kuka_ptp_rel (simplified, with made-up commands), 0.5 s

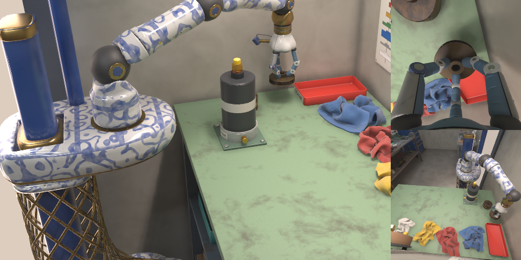R joints -19 66 13 44 -13 71 -5, 647 256 111, 0 1 -100, 83 55 1, 26, tips 0 -21 146, 19 10 146, -17 10 146. Torso joints 586. Base. Camera 55 -1477 926, 13 86 -49, 98 -19 -7

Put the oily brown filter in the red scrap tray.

PTP_REL {A1 0.83, A2 -0.46, A3 -1.99, A4 1.93, A5 -2.38, A6 -14.55, A7 0.53}
GRIP(11.1)
